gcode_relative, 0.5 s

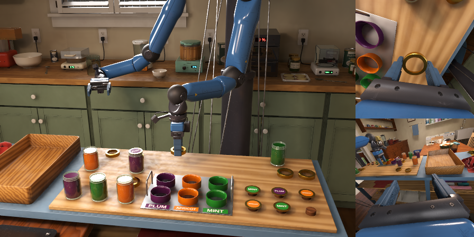R 469 -407 182, 57 81 -17, 82 -58 0, 86. L 486 224 92, 0 0 -100, -70 -71 0, 59. Base. Camera 1359 1242 731, -61 -71 -36, -75 66 -2

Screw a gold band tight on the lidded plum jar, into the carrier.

T2 G91 G1 X83.5 Y-50.2 Z39.6 A-0.1 B0.1 C14.3 S49.1
